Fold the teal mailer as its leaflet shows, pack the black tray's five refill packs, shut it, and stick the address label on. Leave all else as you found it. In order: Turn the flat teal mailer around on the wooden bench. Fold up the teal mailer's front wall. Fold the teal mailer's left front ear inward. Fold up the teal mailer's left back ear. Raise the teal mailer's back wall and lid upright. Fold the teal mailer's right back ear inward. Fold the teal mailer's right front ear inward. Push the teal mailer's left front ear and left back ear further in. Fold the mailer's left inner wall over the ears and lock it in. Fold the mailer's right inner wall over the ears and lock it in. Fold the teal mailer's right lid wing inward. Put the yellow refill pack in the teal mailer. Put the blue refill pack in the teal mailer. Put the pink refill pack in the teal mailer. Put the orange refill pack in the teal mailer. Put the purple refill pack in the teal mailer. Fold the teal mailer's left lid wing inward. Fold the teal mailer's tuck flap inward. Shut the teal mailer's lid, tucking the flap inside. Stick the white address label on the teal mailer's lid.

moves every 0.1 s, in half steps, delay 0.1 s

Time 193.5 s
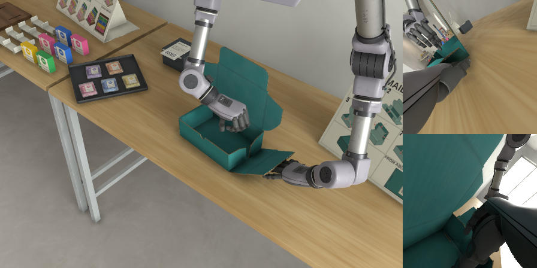C543 R521747534525596488587473458057t516484622i522559623m505553615r489546607l472545599e500644589 L566777490492599510564513424030t555396574i530357597m505347602r480356597l456379587e603666500

R427488559510514517500t500503501i502526503m500529509r497539514l492539512 L499500498
R424498558512514523500i502524501m500529506l494527503
R424506556515512527500i502519500m500521502r498519503l496521497
R428512550516510525500i501511500r499513501l498511496
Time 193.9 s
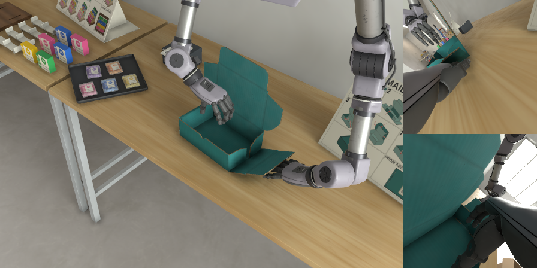C543 R506746545511599494585487449085t515487623i524588626m505587625r486584621l464584611e490635599 L566777490492599510564513424030t555396574i530357597m505347602r480356597l456379587e603666500

R441512538514508522500t500501500r499509500l498509497
R455508530510506517500i500502500m500502500r500505500
R477504517504504509500r500502500
hold
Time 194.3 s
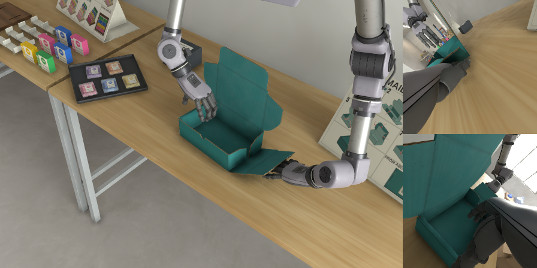C543 R493748553497600503583504444092t515488623i525595626m505595625r485595622l462594607e485632602 L566777490492599510564513424030t555396574i530357597m505347602r480356597l456379587e603666500

hold
hold
R498502501t500502501m500499500r500501500
R500516503501500502500t500510502i500497500m500496500r500497500l501497501
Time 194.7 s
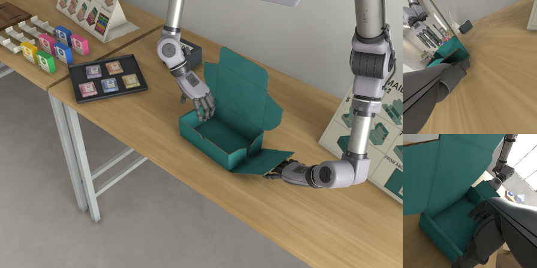C543 R493748553496600503582505443092t516488623i525596626m505596625r485596622l462594607e485632602 L566777490492599510564513424030t555396574i530357597m505347602r480356597l456379587e603666500

R500530503t499513502i499494500m500492500r501494500l501494502
R501540502t499514501i499491500m500490500r501491500l502492502
R500546503t500511500i499490500m500490500r501490500l502492501
R498550504500502500500t500510500i499491500m500495500r501491500l501494500
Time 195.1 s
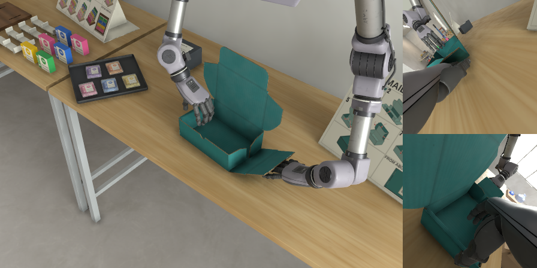C543 R493757554496600503582505443066t515504625i524586626m505585625r486586622l464585609e486638598 L566777490492599510564513424030t555396574i530357597m505347602r480356597l456379587e603666500

R498548504t500509500i500496500m500496500r500496500l501496500 Ll500498498
R500544503t500503500i500497500r500497500
R500536503t500503500
R498528501501500502500i500498500 Ll500499498
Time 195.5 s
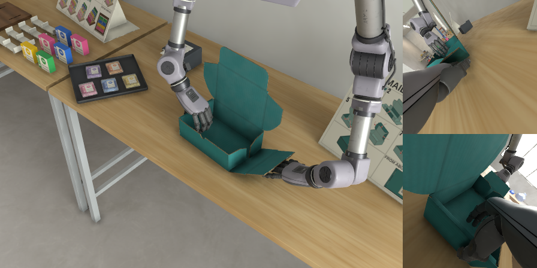C543 R493766555496600503582505443054t515511625i524581626m505581625r486581622l465581609e487645592 L566777490492599510564513424030t555396574i530357597m505347602r480356597l456377585e603666500

R500522500t500508499i500495499m500497499
R500518500t500500499i500500499m500499500
R500518500t500499500i500502500 Ll500499498
R500518500t500498500 Ll500499499
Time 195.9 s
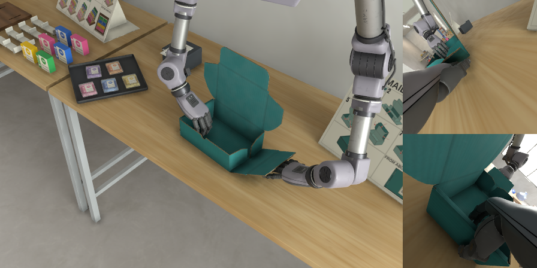C543 R493771555495600503582506442051t515513624i523579625m505579625r486581622l465581609e487648589 L566777490492599510564513424030t555396574i530357597m505347602r480356597l456379587e603666500

R500514500m500501500 Ll500498497
R500514500 Ll500498498
Rm500502501 Ll500498498
hold
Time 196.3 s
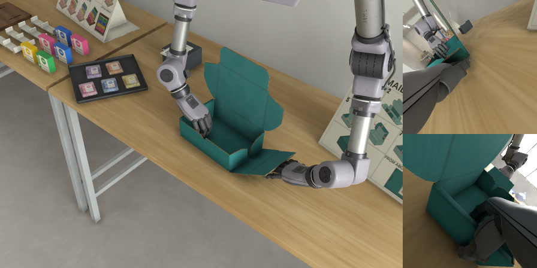C543 R493771555497600503582504442050t515513624i523578625m505579624r486581622l465581609e487649588 L566777490492599510564513424030t555396574i530357597m505347602r480356597l456377585e603666500

Ri500503501m500503501 Ll500498498
L500498500
Ri500504501m500504501 L490488510
Rm500504502 L477476519l500501501
Ri500505502m500505502 L473468525497500500500
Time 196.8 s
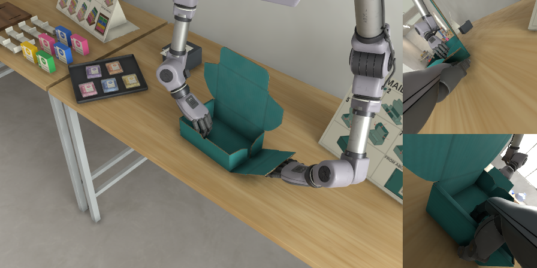C543 R493771555497600502582504442050t515513624i523579625m505579625r486581622l465581609e487649588 L563774492492599510564513424030t555396574i530357597m505347602r480356597l455376584e603665504

L478464524493500498500l500501502
L479464523494500495500
Ri501506501m500505501 L483470520495500496500
L491482512m500497497l500499498
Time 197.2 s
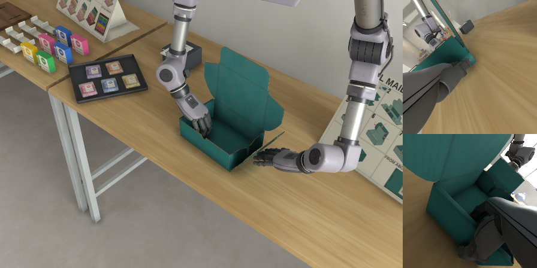C543 R493771555497600502582503442051t515513624i523579626m505580625r486581622l465581609e487649588 L558767497495600505564508424028t555396574i530357597m505349605r480356597l456378586e604661514

L498494504500500500500l500499498
Lm500496495
Ri501507500 Lm500497496
Lm500496495l500498498
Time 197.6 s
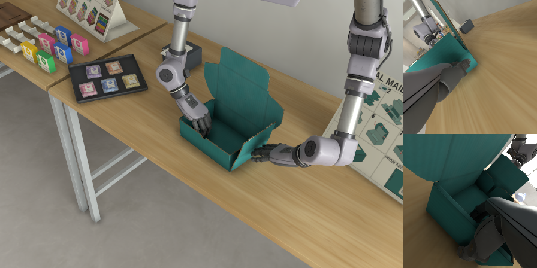C543 R493771555497600502582503442051t515513624i523579626m505580625r486581622l465581609e486649588 L558767498495600505564507424029t555396574i530357597m505348604r480356597l456379587e604661514

Li500501500m500498498l500499499
Ri501507500 Lt510507504i499505505m500501500r500500501
Lt523532520i498513513m500511509r501505506l500501502
Ri501508500 Lt514562538i497527522m500522515r502515513l502507507
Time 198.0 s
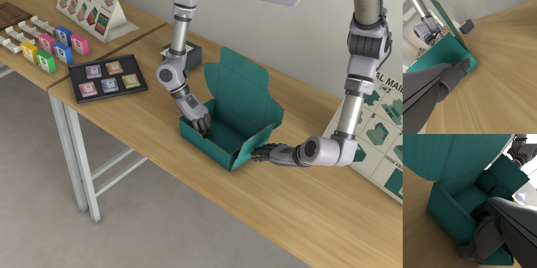C543 R493771555497600502582504442052t515513624i523579625m505581625r486581622l465581609e487649588 L558766498495600505564508424030t561400577i530360600m505350605r480356598l456379587e604661514

Lt480584545i497527520m500531517r502523517l503513512
Ri501508501 Lt446581531i498518511m500531512r503525515l503514512
Rm500503502 Lt447554512i499513506m500517506r502518509
Lt470528499m500512502r501514506l501504503
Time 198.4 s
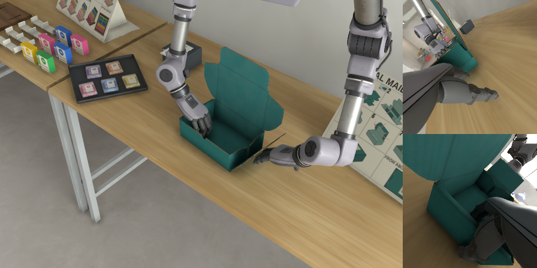C543 R493771555497600502582504442052t515513624i523580625m505581625r486581622l465581609e487649588 L558766498495600506564508424091t538494626i526390622m505387625r483383618l459393600e604661514

Lt487512497m500509500r501508503l501504503
Lt494505498m500508500
Rm500503502
L503500498m500501500
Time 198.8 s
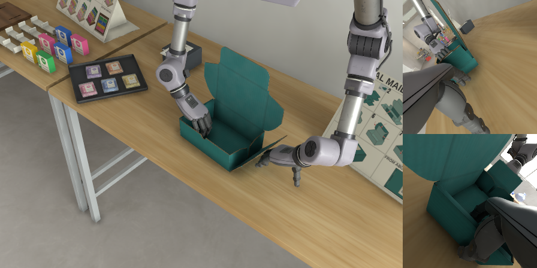C543 R493771555497600502582504442052t515513624i523579625m505581625r486581622l465581609e487649588 L558766498495600506564508424096t516511623i526394624m505398626r484393622l460398603e604661514

R502514496 L504500495m500499500 B499499500
R504514492i501509500 L504500492m500498500 B498498499
R503514488m500503502 L506500488m500497499 B496496499
R504514482 L507500482m500496499 B494494499
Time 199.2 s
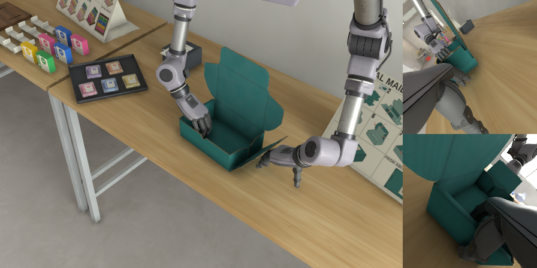C543 R493771555497600502582504442052t515513624i523579625m505581625r486581622l465581609e487649589 L558767497495600505564508424096t515512623i526394624m505398626r484394622l460399604e604661514

R505514476 L509500481 B492493498
R505514474i501508501 L509500479m500497500 B491492498
R509514471502498503500 L511500475500498500500 B490491498
R509514469i501507501 L509500471m500498500 B489490497
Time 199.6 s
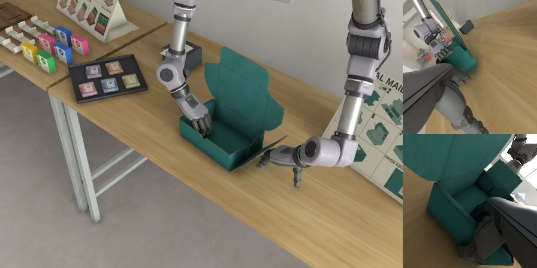C543 R493771555497600502582503443053t515513624i524581626m505581625r486581622l465581609e486650593 L558767497494600506564508424096t515512623i526394624m505394625r484394622l460399604e604662516

R509514469 L512498472 B489489497
R509514469 L512498472 B489489497
R508514470504498505500i501507500 L512500472499498498500 B489490497
R508514470m500502501 L510500473 B490491497
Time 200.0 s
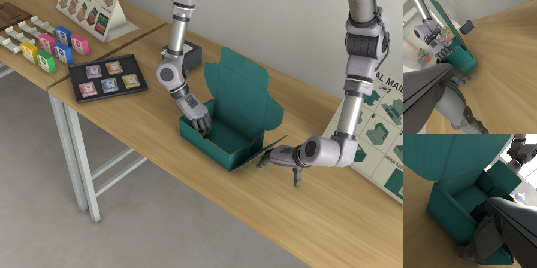C543 R493771555498600502582503442053t515513624i524582626m505581626r486581622l465581609e486652597 L558767498494600505564508424096t515512623i526394624m505393625r484394622l460399604e603663517

R508514474i501506499 L509500476 B491491498
R508514477i501506499 L509500479 B492492498
R506514481i500505500 L507500482 B493493498
R504514485 L507500485 B494495499
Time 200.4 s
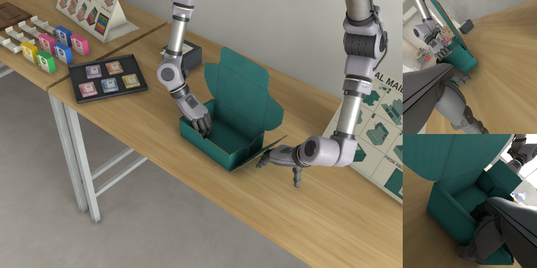C543 R493771555497600502582503442053t515513624i524582625m505581625r486581622l465581609e486654600 L558767498495600505564507423096t515512623i526394624m505393625r484394622l460399604e602664518

R502514489m500502502 L505500489 B496496500
Ri500504501
Ri500503501 L500500497500498500500m500501500
hold
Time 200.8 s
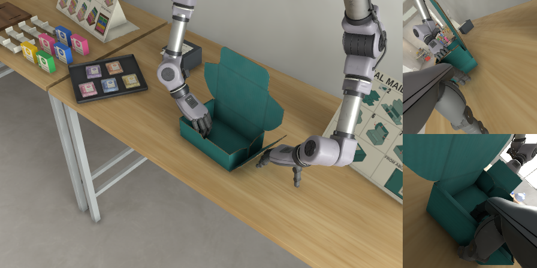C543 R493771555498600502582503442053t515513624i524582625m505581625r486581622l465581609e486654601 L558767498495600505564507424096t515512623i526394624m505393625r484394622l460399604e602664519

L502500499500500500500
Rm500502502
Ri500503500 Lm500499500
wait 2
R500500500500500500500i500502500
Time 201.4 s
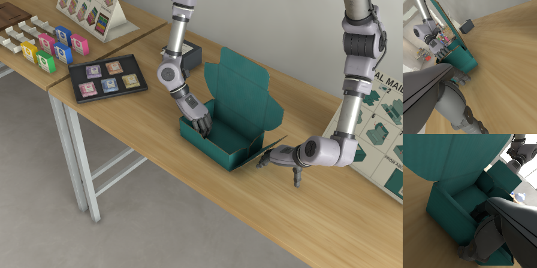C543 R493771555498600502582503442052t515513624i524581625m505580625r486581622l465581609e486654601 L558767498495600505564507424096t515512623i526394624m505394625r484394622l460399604e602664519

hold
Ri500499500
R500502500i500497500m500501500
Rm500500499
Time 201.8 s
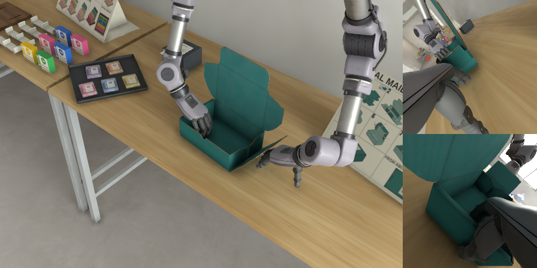C543 R493771554498600502582502442053t515513624i524581625m505581626r486581622l465581609e486654601 L558767498495600505564507424096t515512623i526394624m505394625r484394622l460399604e602664519

hold
hold
hold
hold
Rm500499500
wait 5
Rt500501501
hold
Rm500499499
hold
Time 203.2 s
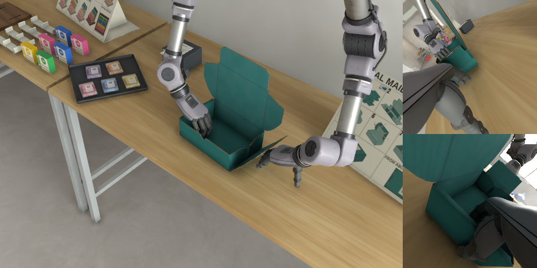C543 R493771555498600502582503442052t515513625i524580625m505581625r486581622l465581609e486654601 L558767498495600505564507424096t515512623i526394624m505394625r484394622l460399604e602664519

hold
Rm500501500
Rt500500499m500501501
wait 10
Lm500501500
hold
hold
Lm500499500
Rm500500499
hold
hold
Rm500500501
hold
R500502500 Lt500492502i500502501m500502500r500503500l500502501
R500508500 L500496503504500502500t500488502i499506501m500506500r501506500l501505502
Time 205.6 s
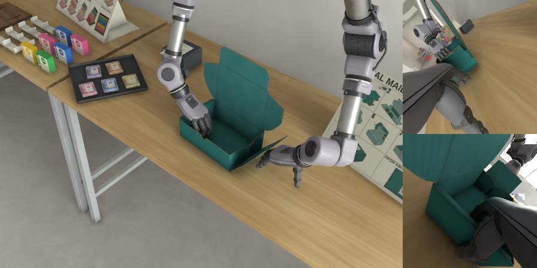C543 R493771555498600502582503442052t515513624i524580625m505580625r486581622l465581609e486654601 L558767498495600505564507424096t515512623i526395624m505394625r484394622l461399604e602664519

R500512500 L498492504508498507500t500487501i499509501m500509500r501509500l501507503
L499488506509498508500t500488500i499509500m500510500r501509500l501507503
L499486506512498509500t500490500i499509500m500510500r501510500l501506502
Rt500501501m500501501 L499486508513498511500t500490500i499509500m500510500r501510500l501506501
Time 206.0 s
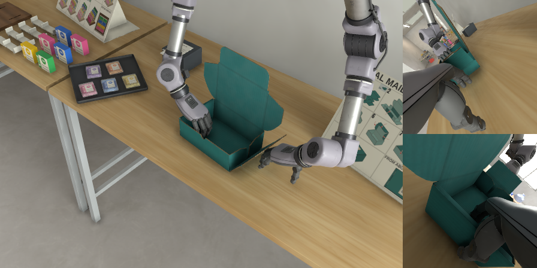C543 R493771554499600501582502442052t515513624i523580625m505580625r486581622l465581609e485654601 L557765499490599511565514425075t515495625i525406626m505405626r485405622l463410609e603664518

L498486507513498511500t500490500i499510500m500510500r501511500l502508500
Rm500502501 L499486508513500511500t499494500i499511500m500510500r501510500l502509500
Ri500501501 L498486507513500511500i499511500m500510500r501510500l501504500
Rt501502500 L498486507513498511500t500498500i500504500m500505500r500505500l501504500
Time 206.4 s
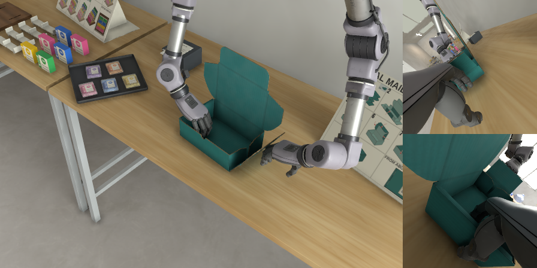C543 R493771555499600501582501442052t515512625i523580625m505580625r486581622l465581609e485654601 L557762501482596520564527428051t515485625i524419626m505419626r486418622l465420609e603664516

L499486508513498511500t500497500i500504500m500504500r500505500l501503500
Ri500501500m500502501 L499486508513498511500t500497500
Rt500502499 L500488507513498511500i500503499m500502499
L499488506510498510500i500501500m500499500
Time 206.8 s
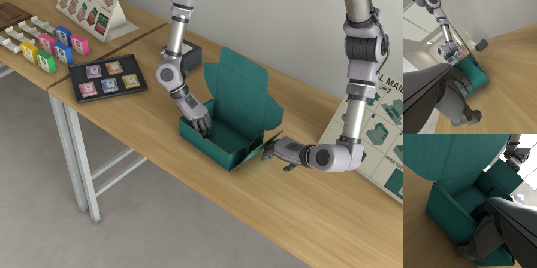C543 R493771555500600501582501442052t515513625i523580625m505580625r486581622l465581609e485654601 L556758503474592529562539432043t515483625i523424626m505425626r487424622l466424609e603665514

Ri500501500 L498490504508498507500m500499500
L500492503506500505500
L496492508506500505500
Rm500503501 L483488520505500504500
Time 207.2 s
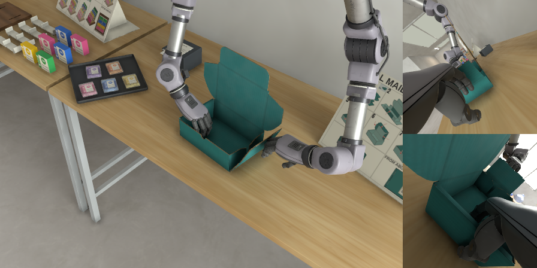C543 R493771555499600501582501442052t515513624i523580625m505580625r486581622l465581609e485654601 L555756505468588534560547435042t515482625i523425626m505425625r487425622l466424609e602665514

Ri500502501 L470482534505500504500
L466484538
Rm500503502 L465488540502500503500
L465492540501500502500
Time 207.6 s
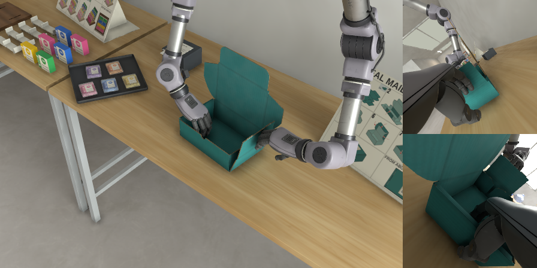C543 R493771555499600501582501442052t515513624i523580625m505580625r486581622l465581609e485654601 L548753511467587536559549436042t515482625i523425626m505425625r487425622l466424609e599664521

Rt499501500 L464496542
L462500540
L464504539
L466510538498500497500m500497500
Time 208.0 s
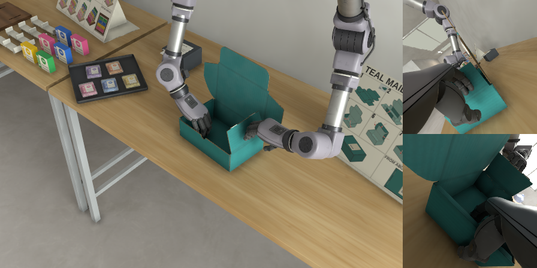C543 R493771554500600501582501442051t515513624i523579626m505579625r486581622l465581609e485654601 L540752521466587536559550436038t515482625i522431625m505428624r487425622l466424609e595664527

Ri500503500 L468512534492500493500i501493501
Rm500504501 L481512521488500491500i501492501
Rt500502501 L494508509486500488500i501494501m500500501
L498508504485498486500
